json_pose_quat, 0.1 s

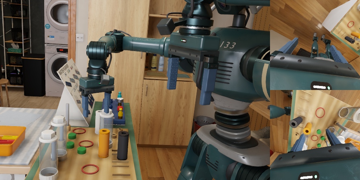R 437 -181 200, -1 0 -100, 98 22 -1, 72. L 362 207 375, 0 0 -100, 0 -100 0, 110. Base. Camera 713 658 515, -43 -87 -25, -90 43 7
{"right": {"position": [0.437, -0.181, 0.200], "rotation": [0.003, -0.626, -0.780, 0.004], "gripper": 0.072}, "left": {"position": [0.362, 0.207, 0.375], "rotation": [0.000, -1.000, -0.001, -0.001], "gripper": 0.110}, "base": [0.000, 0.000, 0.000]}

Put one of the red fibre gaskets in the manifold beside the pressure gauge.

{"right": {"position": [0.462, -0.141, 0.186], "rotation": [0.000, -0.592, -0.806, 0.000]}, "left": {"position": [0.362, 0.207, 0.374], "rotation": [0.000, -1.000, -0.001, 0.000]}}
